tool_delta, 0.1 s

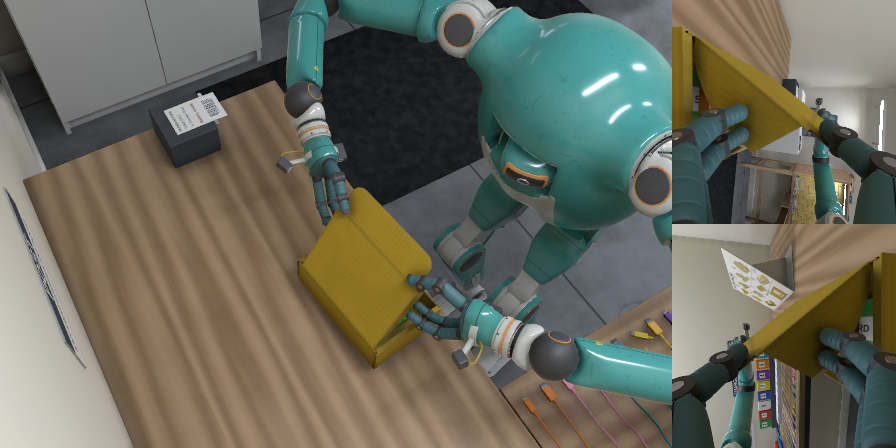R 27 1035 687, 30 26 -92, -17 96 22, 65, tips 0 -42 145, 12 40 147, -12 40 147. L 155 1032 521, -81 25 53, -16 -97 21, 65, tips 0 42 146, 12 -41 146, -12 -41 146. Base. Camera 1199, 2 84 54, 100 -2 0

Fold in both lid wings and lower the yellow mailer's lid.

R483517501507505481499t500501500i500500500m500500500 L484484499494505519500t500500500i500500500m500500499
